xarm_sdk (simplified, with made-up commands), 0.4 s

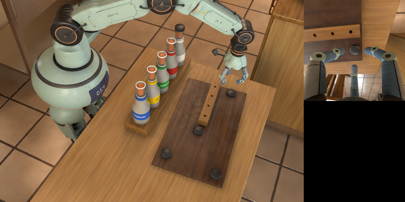R 593 272 107, -1 0 -100, 49 87 0, 57, tips 0 -36 146, 31 18 146, -32 18 146. Base. Camera 725 -801 1145, -28 59 -76, 90 44 1
arm.set_servo_cartesian([593.4, 271.7, 107.2, -179.9, -0.6, 150.4])
arm.set_gripper_position(341)
arm.move_thumb(0.0, -36.5, 146.3)
arm.move_index(31.5, 18.0, 146.2)
arm.move_middle(-31.7, 18.4, 146.5)
base.move(0.0, 0.0, 0.0)

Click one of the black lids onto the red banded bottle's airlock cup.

arm.set_servo_cartesian([615.5, 275.2, 65.1, -180.3, -0.1, 150.4])
arm.set_gripper_position(345)
arm.move_thumb(0.0, -37.1, 146.1)
arm.move_index(31.3, 18.5, 146.1)
arm.move_middle(-32.2, 18.7, 146.3)
